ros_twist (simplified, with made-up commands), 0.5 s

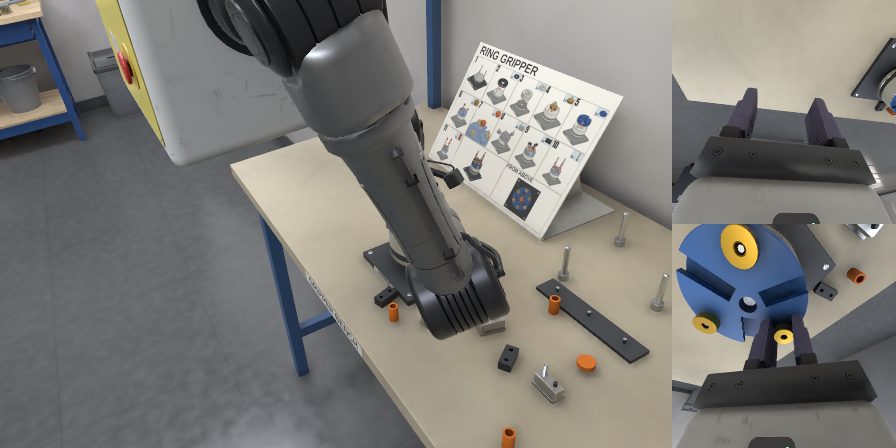R 274 28 134, 0 0 -100, -65 -76 0, 22. L 350 358 230, 0 0 -100, -5 -100 0, 60. Base. Camera -141 -662 698, 32 75 -58, 88 -46 -11

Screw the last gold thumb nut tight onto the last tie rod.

right_twist: {linear: {x: 0.000, y: 0.000, z: 0.000}, angular: {x: 0.00, y: 0.00, z: -1.03}}
right_gripper: {position: 0.037}
left_twist: {linear: {x: 0.000, y: 0.000, z: 0.000}, angular: {x: 0.00, y: 0.00, z: 0.00}}
left_gripper: {position: 0.060}
cmd_vel: {linear: {x: 0.000, y: 0.000}, angular: {z: 0.000}}
